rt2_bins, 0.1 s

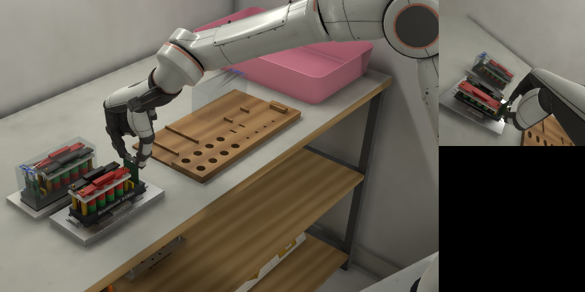R 655 330 883, 1 -1 -100, 96 28 0, 17, tips 21 40 176, 21 93 178, 9 64 89, -14 61 80, -31 59 72. Camera -343 787 1604, 70 -47 -54, -54 -84 4

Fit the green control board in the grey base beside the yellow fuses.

0 128 128 128 128 128 128 218 128 127 128 128 129 128 128 128 128 128 128 128 128 128 128
